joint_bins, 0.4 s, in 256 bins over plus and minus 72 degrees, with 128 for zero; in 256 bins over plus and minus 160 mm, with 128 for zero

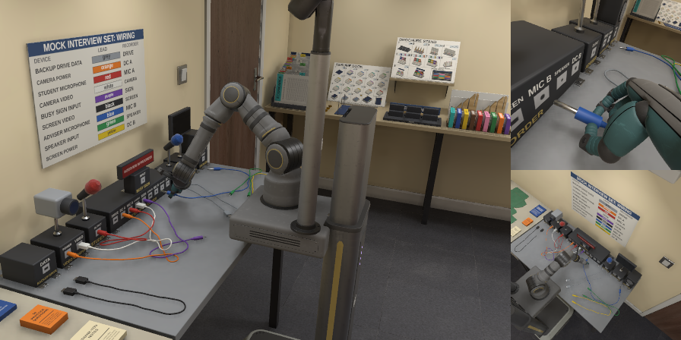R joints 22 48 30 116 73 -58 9, 514 -68 33, 51 0 -86, 0 -100 0, 4, tips 15 27 90, 15 49 92, 5 38 52. Torso joints 571. Base. Camera -338 1420 806, 31 -88 -36, -94 -35 4

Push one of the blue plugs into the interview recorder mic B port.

128 129 128 127 128 128 128 0 128 128 128 128 128 128 128 128 128 128 128 128 128
